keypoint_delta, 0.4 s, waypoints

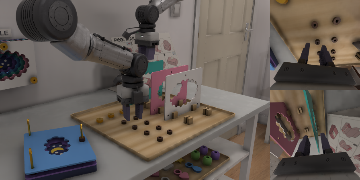R 50 198 1130, 0 100 0, -67 0 74, 34. L -7 343 830, 0 100 0, 93 0 38, 32. Base. Camera 400, 0 29 96, 100 0 0

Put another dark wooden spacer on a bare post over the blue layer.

R499500499501500501501500501 L506504506500500500500500500 B500500500
